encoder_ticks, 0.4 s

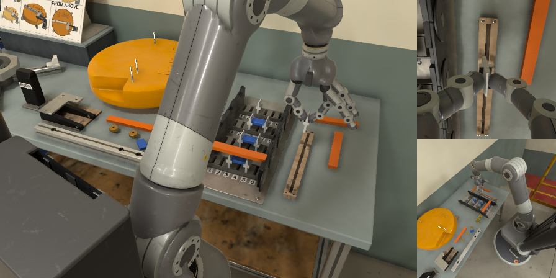R joints -1 23 -1 92 -26 75 57, 628 -22 116, 2 -8 -100, 25 -97 9, 3, tips 0 -14 176, 30 116 164, 0 12 178, -30 116 164. Torso joints 654. Base. Camera -173 -279 672, 62 47 -63, 60 -80 0
2035,2312,2033,3089,1753,2907,2692,3,0,-14,176,30,116,164,0,12,178,-30,116,164,654,0,0,2048

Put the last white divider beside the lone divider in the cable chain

1970,2394,2070,2926,1694,3023,2744,0,0,-12,175,30,115,165,0,8,177,-30,115,164,654,0,0,2048
